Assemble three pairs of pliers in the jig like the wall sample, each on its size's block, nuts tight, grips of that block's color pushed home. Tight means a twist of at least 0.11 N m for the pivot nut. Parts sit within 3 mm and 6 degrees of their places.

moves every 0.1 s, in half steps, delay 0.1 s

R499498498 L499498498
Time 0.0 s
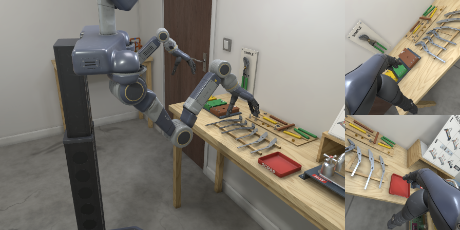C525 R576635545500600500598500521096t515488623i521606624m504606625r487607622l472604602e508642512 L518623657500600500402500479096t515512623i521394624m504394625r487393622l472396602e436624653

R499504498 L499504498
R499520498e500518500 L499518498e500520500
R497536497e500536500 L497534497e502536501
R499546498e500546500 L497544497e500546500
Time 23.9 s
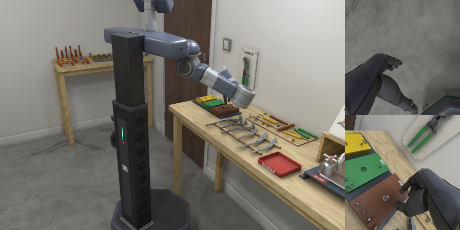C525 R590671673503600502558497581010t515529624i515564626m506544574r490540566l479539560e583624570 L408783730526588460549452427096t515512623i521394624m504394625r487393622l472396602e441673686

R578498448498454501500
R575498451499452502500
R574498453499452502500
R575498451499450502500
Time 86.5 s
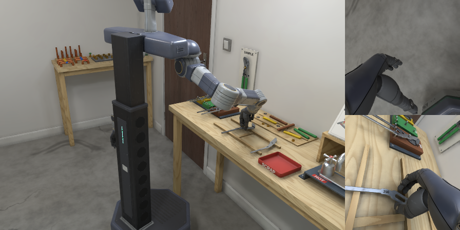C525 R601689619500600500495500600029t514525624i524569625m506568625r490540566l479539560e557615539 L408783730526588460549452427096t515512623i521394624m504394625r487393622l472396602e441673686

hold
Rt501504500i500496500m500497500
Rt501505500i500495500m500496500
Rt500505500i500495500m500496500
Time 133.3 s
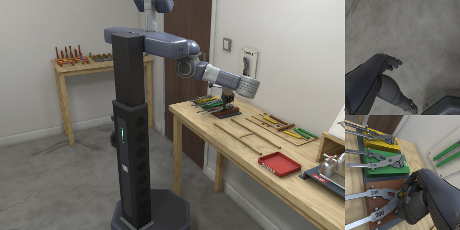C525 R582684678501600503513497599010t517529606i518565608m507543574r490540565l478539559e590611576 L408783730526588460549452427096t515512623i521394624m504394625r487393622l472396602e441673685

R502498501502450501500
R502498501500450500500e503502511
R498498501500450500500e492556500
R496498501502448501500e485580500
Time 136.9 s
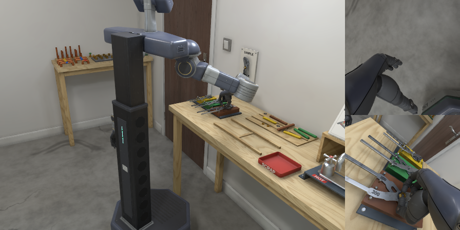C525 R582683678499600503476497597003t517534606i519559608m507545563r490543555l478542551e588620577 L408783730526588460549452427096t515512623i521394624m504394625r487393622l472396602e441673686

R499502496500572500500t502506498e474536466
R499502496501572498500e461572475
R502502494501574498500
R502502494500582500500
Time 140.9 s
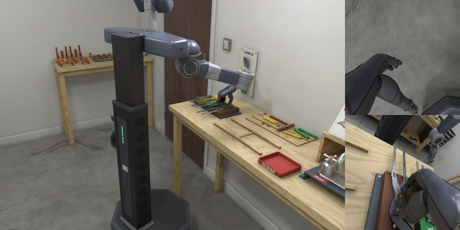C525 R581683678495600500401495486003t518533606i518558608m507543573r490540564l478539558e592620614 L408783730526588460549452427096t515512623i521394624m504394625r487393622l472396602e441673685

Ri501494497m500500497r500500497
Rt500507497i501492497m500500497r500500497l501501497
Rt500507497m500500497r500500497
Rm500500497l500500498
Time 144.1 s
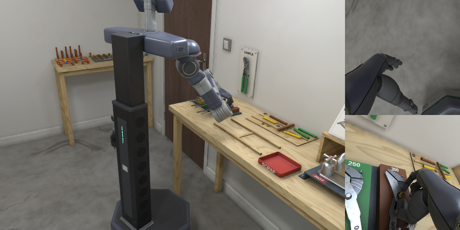C525 R583684677504600500600496506010t518529606i518564608m507544567r490540559l478542553e565659602 L408783730526588460549452427096t515512623i521394624m504394625r487393622l472396602e441673686

R502498499500402500500m499500506r500500503l501499503e522470394
R501500498500390500500m499501504r500500502l500500502
R498500499500390500500r500500502l500500502e531436397
R498498501502394501500r500500502
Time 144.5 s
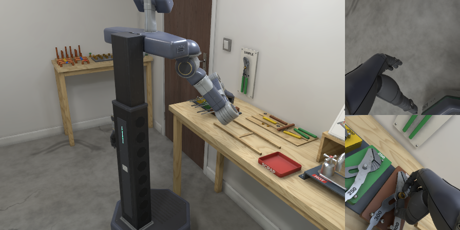C525 R583684677503600502568497573010t518529606i518565608m506544573r490540563l478541557e571649580 L408783730526588460549452427096t515512623i521394624m504394625r487393622l472396602e441673686

R498500499501400502500m500500501r500500502
R498498499501412502500r500500502
R500496500502420501500r500500502l501500501
R500498500502424501500
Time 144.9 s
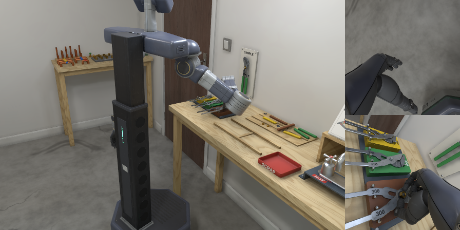C525 R583684677501600503507497600010t518529606i518565608m506544574r490540565l478540558e581630572 L408783730526588460549452427096t515512623i521394624m504394625r487393622l472396602e440673686

R499498502501424502500l500499501
R499496502501424502500l500499501
R497496503502416501500
R496498501502404501500
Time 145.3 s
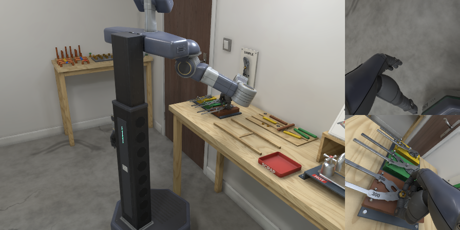C525 R583684678498600503451497587010t518529606i518565608m506544574r490540566l479539560e586627580 L408783730526588460549452427096t515512623i521394624m504394625r487393622l472396602e441673686

R496498501502394501500e528492598
R496498501500388500500
R496498501500388500500t500505500i500495500e520472621
R494500498500390500500
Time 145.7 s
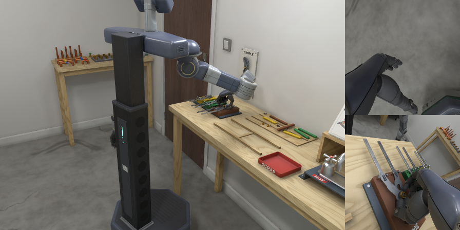C525 R582684678496600501401496514007t518532606i518563608m506544574r490540566l479539560e592623602 L408783730526588460549452427096t515512623i521394624m504394625r487393622l472396602e441673686

R495498497500410500500i500495500
R497498497500454500500t500501500i501495500e499482551
Rt500497500i501495500
R501500496501498498500t500499499i500499499
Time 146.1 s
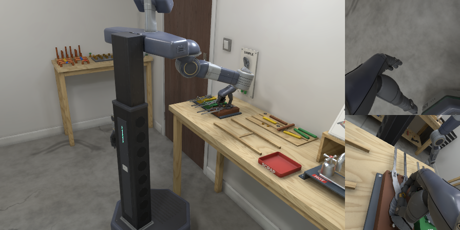C525 R581683678495600500402495483005t518531607i519558608m506544574r490540566l479539560e592620615 L408783730526588460549452427096t515512623i521394624m504394625r487393622l472396602e441673686

Rt500503498i500497498m500500499r500500499l500500498
R501500498t501507497i501495496m500500497r500500497l501500497
R501500498500522500500t500507497i501494496
R501500498500564500500t500507497i501492496m500500497r500500497l501501497
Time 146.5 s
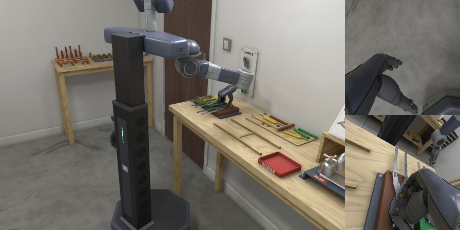C525 R582684678496600500401496489003t518533606i519558607m506544571r490540563l479539557e592620613 L408783730526588460549452428096t515512623i521394624m504394625r487393622l472396602e441673686

R502500499500596500500m500500497r500500497e498524398
R503500497500608500500m500500497l501500498
R503500497500610500500m500500497r500500497l500500498e480524387
R505500497501610498500m500500497l500500498
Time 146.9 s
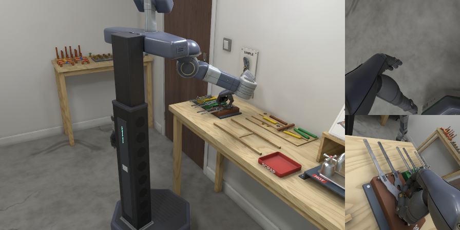C525 R582684678497600502420496560003t517534606i518559608m506544568r490540561l479540555e590626590 L408783730526588460549452427096t515512623i521394624m504394625r487393622l472396602e441673686

R505500497501606498500e473504406
R503502495502596499500m500500497r500501497l500501498
R502502494502586501500e474512448
R502502494500582500500e457554466
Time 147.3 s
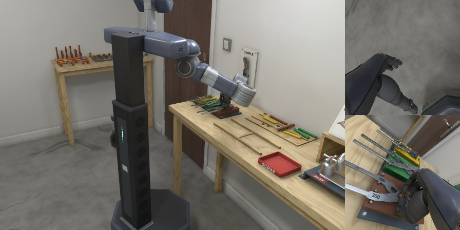C525 R582684678499600504480496598003t517534606i518559608m506544565r490541557l479541552e584627574 L408783730526588460549452427096t515512623i521394624m504394625r487393622l472396602e441673686

R502502494500582500500m500501498r500501499l500501499e451572483
R502502494498584499500
R502502494499590498500
R501502496501596498500r499501499
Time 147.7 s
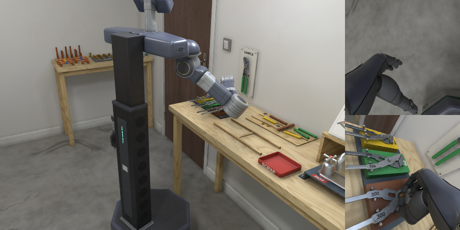C525 R583684678502600503550496586003t518534606i518559608m506545563r490542557l478542551e574643574 L408783730526588460549452427096t515512623i521394624m504394625r487393622l472396602e441673686

R502500494500604500500
R502500494498608499500
R501500496498610499500e472550613
R499502496499606498500t500505498i501493497r500501500
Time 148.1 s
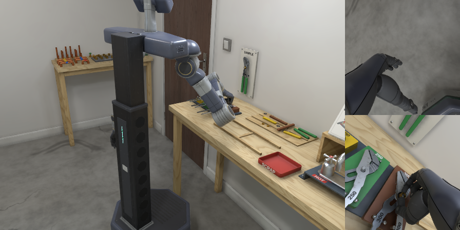C525 R583684677503600501594497534003t518534606i518559608m506545563r490542556l478542551e564659593 L408783730526588460549452427096t515512623i521394624m504394625r487393622l472396602e441673686

R499500496499570498500t500502499i500497499
Rt500499500i500501500r500499500
R502500494500504500500t500498500i500502500r500499500
Rt500496500i499504500
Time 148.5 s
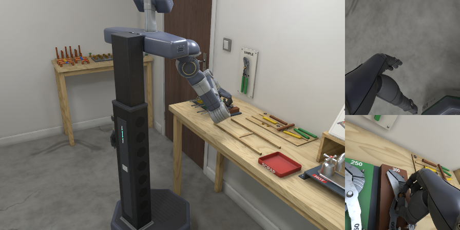C525 R582684677504600500600496503005t518532606i518559608m506545563r490542556l478542551e563661603 L408783730526588460549452427096t515512623i521394624m504394625r487393622l472396602e441673686

Rt500496500i500504500
hold
Rt500499500i500502500m500499503r500499502l500499501
R498500499500494500500t500501500m500499506r500499504l501497503
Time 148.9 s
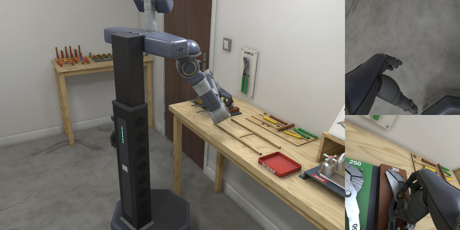C525 R583684677504600500600496503011t518529606i518563608m506545563r490541557l478541551e563661603 L408783730526588460549452427096t515512623i521394624m504394625r487393622l472396602e441673686

R500498500500458500500m500500507l501498505e508492455
R502498501500416500500m500500506r500500506l500499503e513482410
R503498497500396500500m500500506r500500505l500500502e519468389
R501498498502392501500r500500504l500500502
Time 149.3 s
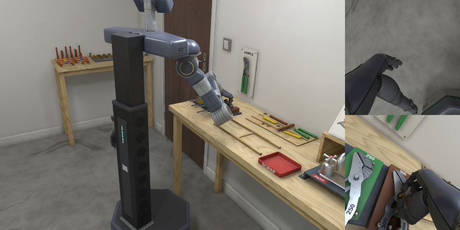C525 R583684677504600501586496552009t518530606i518564608m506544571r490540563l478539556e566657587 L408783730526588460549452427096t515512623i521394624m504394625r487393622l472396602e441673686

R498498499501394502500m500500502e540430409
R498500501501398502500m500500501r500500502l501500502
R500500500502404501500
R500498500502414501500l501500502
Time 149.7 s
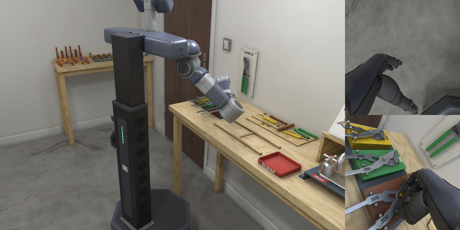C525 R583684677501600502526497596009t518530606i518564608m506544574r490540566l479539558e576640573 L408783730526588460549452427096t515512623i521394624m504394625r487393622l472396602e441673686

R500496500502418501500
R499496502502418501500
R501496502502418501500
R499496502501412502500
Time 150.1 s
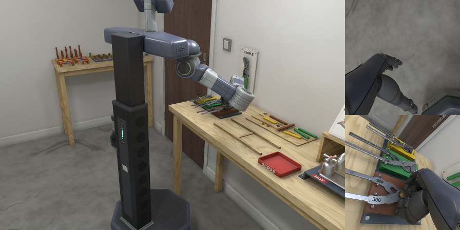C525 R583684678499600503459497591009t518530606i518564608m506544574r490540566l479539559e584630576 L408783730526588460549452427096t515512623i521394624m504394625r487393622l472396602e441673686

R495498503501400502500
R493498502502392501500
R496498501500390500500e529472609
R496498499500390500500t500505500i501495500
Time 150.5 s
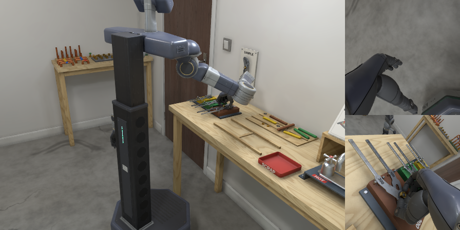C525 R582684678496600502410496543009t518530606i518564608m506544574r490540566l479539559e590627596 L408783730526588460549452427096t515512623i521394624m504394625r487393622l472396602e441673685

R496498499500390500500e511464617
R495498497500412500500i501495500
R497498497500456500500i500494500
R499500498500488500500t500500499i500497498
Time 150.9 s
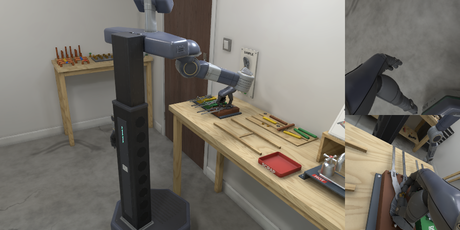C525 R582684678495600499401495484003t518533607i519559609m506544574r490540566l479539559e591622614 L408783730526588460549452427096t515512623i521394624m504394625r487393622l472396602e441673685

Rt500503497i500495496m500500497r500500497l500500498
R501500498501500498500t500506496i501494495
Rm500500497r500500497l501500497
Rt501507497i502492497m500500497r500500497l501501497
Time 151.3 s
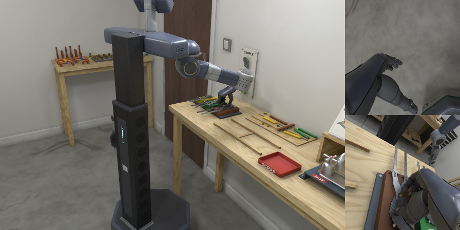C525 R582684678496600499401496484003t518534606i518559608m506544571r490540563l479539557e591622615 L408783730526588460549452427096t515512623i521394624m504394625r487393622l472396602e441673685

R501498498500522500500m500500497r500500497
R501498498500564500500m500500497r500500497l500500498e502516436
R501500496500596500500m500500497r500500497l500500498
R503500495500608500500e486530387
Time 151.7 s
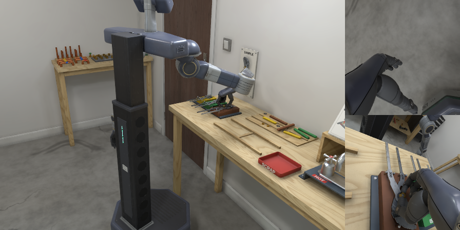C525 R582684678496600501403496524002t518534606i520558608m506544567r490540560l479540554e591625602 L408783730526588460549452427096t515512623i521394624m504394625r487393622l472396602e441673685

R503500497500610500500i500492496m500500497r500501497l500501498
R503500497500610500500e470520393
R503500497501606498500
R503500495501598498500m500501498r500501498l500501499
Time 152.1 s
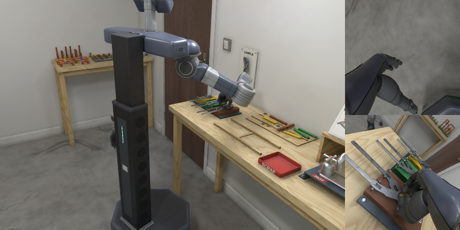C525 R582684678498600502450497587002t518534606i518559608m506544565r490541557l479541552e585629580 L408783730526588460549452427096t515512623i521394624m504394625r487393622l472396602e441673686

R502502494502592501500e467522446
R502502494502586501500e462540463
R502500494500582500500t500507497r499502499
R501502496498584499500
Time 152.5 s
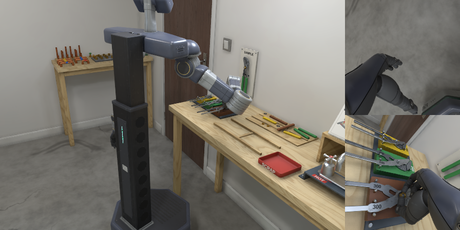C525 R582684678500600504513497599003t518534606i518559608m506545563r490542556l478541551e578636572 L408783730526588460549452427096t515512623i521394624m504394625r487393622l472396602e441673685

R501502496499592498500
R502500494501598498500
R502500494501604498500
R502500494500608500500
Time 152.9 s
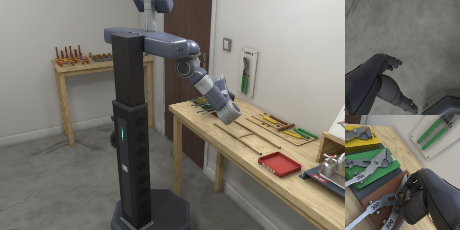C525 R583684677503600503575496566003t518534606i518558608m506545563r490543556l478541551e567654582 L408783730526588460549452427096t515512623i521394624m504394625r487393622l472396602e441673685

R499500496500610500500e470546612
R499500496499604498500t500505498i501494497
R499500496499564498500t500502499i500498499
R499500496500522500500t500499500i500501500
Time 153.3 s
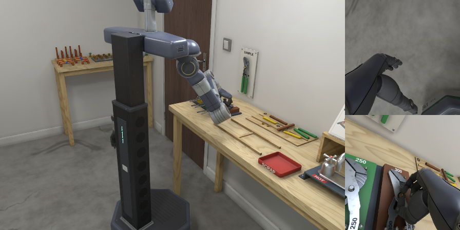C525 R582684677504600500600496504003t518533606i518558608m506545563r490543556l478541551e563661602 L408783730526588460549452428096t515512623i521394624m504394625r487393622l472396602e441673686

R502500494500504500500t500498500i499502500
Rt500496500i499504500
Rt500496500i500504500
hold
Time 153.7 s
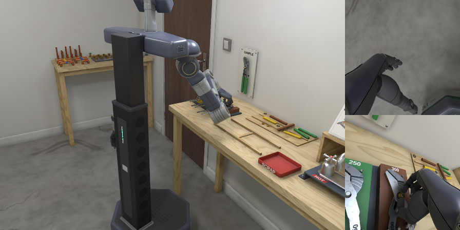C525 R583684677504600500600496502010t518529606i518563608m506545563r490543556l478541551e563661603 L408783730526588460549452427096t515512623i521394624m504394625r487393622l472396602e441673686

R498498499t500499500i500503500m500499502r500499502l500500502
R498498499500492500500t500501500m500499506r500498504
R500498500500454500500i500501499m500498507r501496505l501498505e507494450
R502498499499412502500m500499507r500498506l500499503e512482406
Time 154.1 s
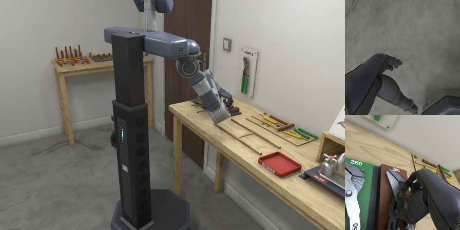C525 R583684677504600500599496516010t518529606i518565608m506543568r490541559l478541554e563660599 L408783730526588460549452428096t515512623i521394624m504394625r487393622l472396602e441673686

R501498498500392500500m500500505r500500504l501497504e519466387
R499498498502390501500t499500500m500501504r500501503l501499503
R498500499502392501500r500500502
R499500502502396501500r500500502l500500502
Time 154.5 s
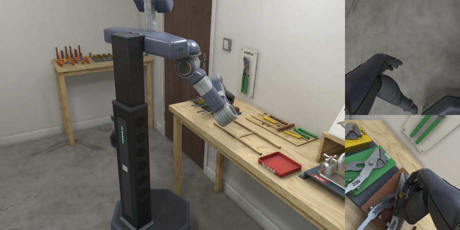C525 R583684677502600502549497587010t517530606i518565608m506544574r490540564l479539558e569650577 L408783730526588460549452427096t515512623i521394624m504394625r487393622l472396602e441673686

R499498502501406502500r500500502
R500496500501414502500l500500501
R500496500502416501500
R502496501502416501500
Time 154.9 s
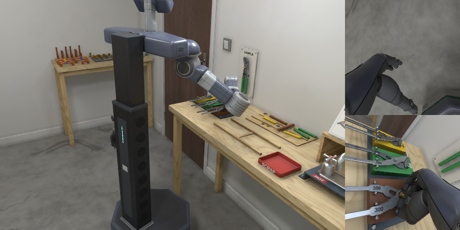C525 R583684677500600503493497600010t517529606i518565608m506544574r490540566l479539559e581633573 L408783730526588460549452427096t515512623i521394624m504394625r487393622l472396602e441673686

R499496502502416501500
R497498503502410501500
R495498503502400501500
R496498501502392501500e533478602
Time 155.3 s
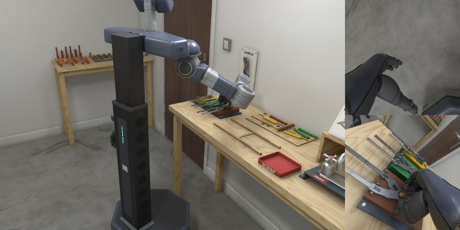C525 R582684678498600502432497573010t517529606i518565608m506544574r490540566l479539559e587630585 L408783730526588460549452427096t515512623i521394624m504394625r487393622l472396602e441673686

R496498501500388500500
R496498499500388500500t500505500i500495500
R494498498500390500500e509466616
R497498497500416500500i500495500
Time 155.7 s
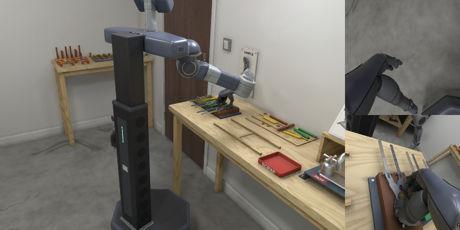C525 R582684678496600500400496499005t517533606i518561608m506544574r490540566l479539559e591623610 L408783730526588460549452427096t515512623i521394624m504394625r487393622l472396602e441673686

R499498498500458500500t500499500i500495500
Rt500497500i500499500
Rt500501498i500498498m500500499r500500499
Rt501506497i501496497m500500497r500500497l501500498
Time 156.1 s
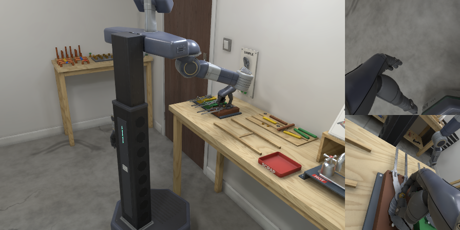C525 R582684678496600500402496481005t517531606i518559608m506544574r490540566l479539559e591622615 L408783730526588460549452427096t515512623i521394624m504394625r487393622l472396602e441673686

Rt501507496i501494496
R501500498500524500500t501505497m500500497r500500497l501500497
R501500498500568500500t500506498i501492497m500500497r500500497l501500497e502518430
R503500497501600498500m500500497
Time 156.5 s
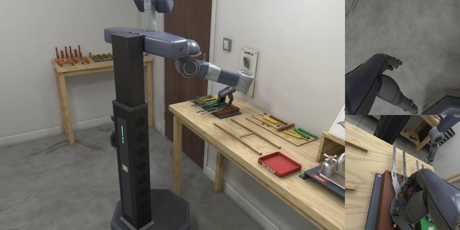C525 R582684678496600500400496504003t518534605i518559607m506544570r490540562l479539556e591624608 L408783730526588460549452428096t515512623i521394624m504394625r487393622l472396602e441673686

R503502497500608500500m500500497r500500497l500500498e486530387
R503502497500610500500t501506497m500500497r500500497l500500498
R503502497500610500500e470522393
R505502497500606500500m500500497r500501497l500501498
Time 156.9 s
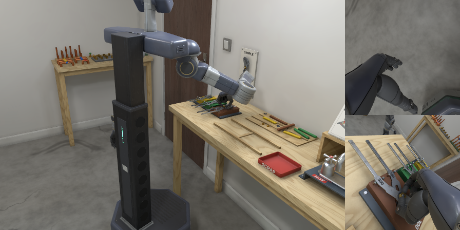C525 R582684678498600502434497575003t518534606i518559608m506544566r490540559l479539554e587629585 L408783730526588460549452427096t515512623i521394624m504394625r487393622l472396602e440673686

R503502495500596500500
R502504494501588498500e465526445
R502504494501584498500m500501498r499501499l500501499e462540465
R501502496500582500500
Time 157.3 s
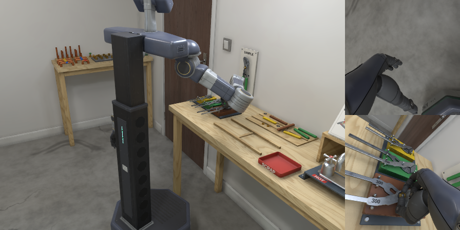C525 R582684678500600503496497600003t518534606i518559608m507544564r490541557l479540552e580634573 L408783730526588460549452427096t515512623i521394624m504394625r487393622l472396602e441673686

R501504496500584500500
R501504496501592498500r500501499l500501499
R502502494499600498500
R502502494498606499500
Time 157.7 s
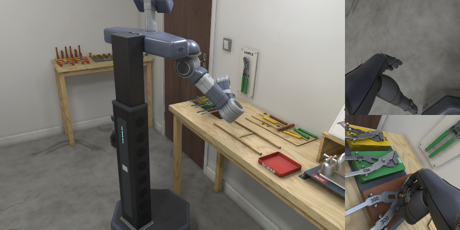C525 R583684677502600503567496574003t518534606i518559608m506545563r490542556l478541551e569650577 L408783730526588460549452427096t515512623i521394624m504394625r487393622l472396602e441673686

R501502496498608499500
R499502496499610498500e475544611
R500502494499600498500t499504498i501494497
R499500496498560499500t500501499i500498499
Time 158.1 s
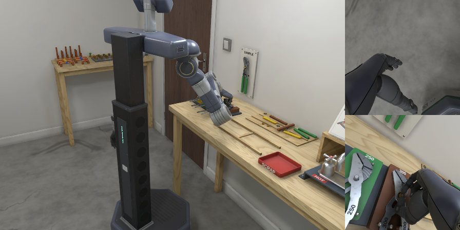C525 R582684677504600501599496515003t518534606i518558608m506545563r490542556l478542551e563660599 L408783730526588460549452428096t515512623i521394624m504394625r487393622l472396602e441673686

R501500496498512499500t500499500i500501500
R503500497500454500500t501497500i500503500e507494450
R503500497500410500500t500496500i499504500
R503498497500390500500e519462389
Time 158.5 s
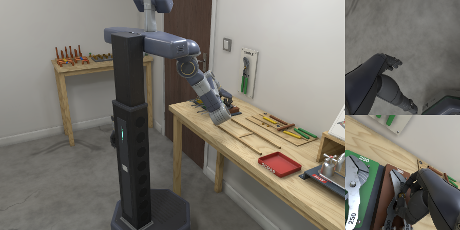C525 R583684677504600501592496538007t519531606i518561608m506545563r490542556l478542551e563659592 L408783730526588460549452427096t515512623i521394624m504394625r487393622l472396602e441673685

R500498500500388500500t500498500i500502500
R498500501501392502500t500499500i500501500e547424415
R496500501501396502500t499500500i500502500m500499505r500500503l500499504
R496498499502404501500m500498507r500499504l500499503
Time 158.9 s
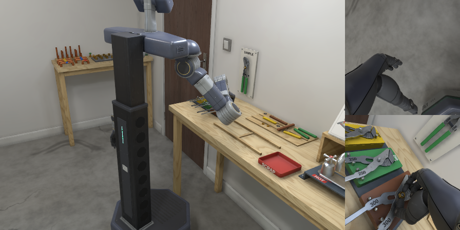C525 R583684677501600502537498593010t518529606i518563608m506544564r490542556l478541551e573644574 L408783730526588460549452427096t515512623i521394624m504394625r487393622l472396602e441673686

R498496499502412501500m500499509r500498507l501498506
R499496502502414501500r500499504l500500503
R499496502504414501500m500501504r500500504l500500503
R498496501503414503500r500500502l500500502
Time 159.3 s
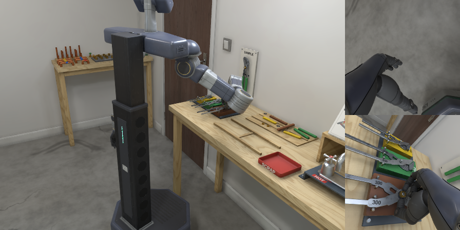C525 R583684678500600503474497596010t517529606i518565608m507543572r490541563l478540557e583631575 L408783730526588460549452427096t515512623i521394624m504394625r487393622l472396602e441673686

R498496501501408502500m500500502r500500502
R498498501502398501500r500500502
R496498501502392501500r500500502l501500501e533478604
R494498500500390500500t500501501i500498500r500499502l501499501
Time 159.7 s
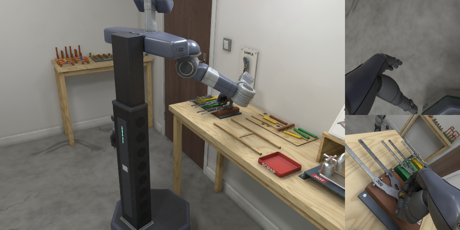C525 R582684678496600502415496553010t517529606i518565608m507543574r490541565l478540558e589628593 L408783730526588460549452427096t515512623i521394624m504394625r487393622l472396602e441673685

R496498499501390498500t500505501i500495500e518464619
R496500499500392500500t500505500
R497498497500424500500i501495500
R497498497500468500500i501494500
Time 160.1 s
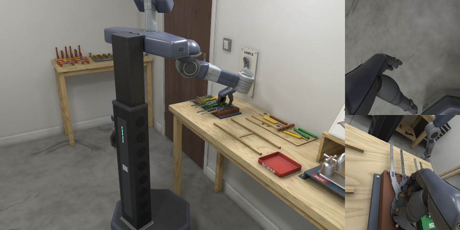C525 R581684678496600500402496481004t518533607i518560609m507543574r490540566l479539559e591623614 L408783730526588460549452428096t515512623i521394624m504394625r487393622l472396602e441673686

Rt500497499i500499499
Rt500500499i500497498m500500499r500500499
Rt501505497i501496496m500500497r500500497l500501498
Rt501507497i501493496l501500497
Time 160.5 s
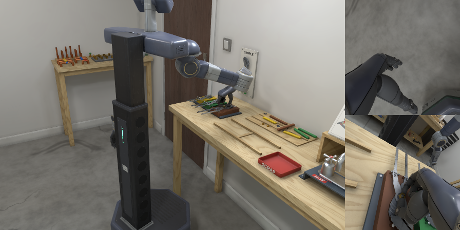C525 R581684678496600500402496481003t517532606i518558607m507543573r490540565l479539559e591622615 L408783730526588460549452427096t515512623i521394624m504394625r487393622l472396602e441673686

R501502498500532500500m500500497r500500497e504504470
R502502499500576500500t500507497i501492496m500500497r500500497l501501497
R503502497500602500500m500500497r500500497l501500498e495528393
R503502497500610500500m500500497r500500497l500500498
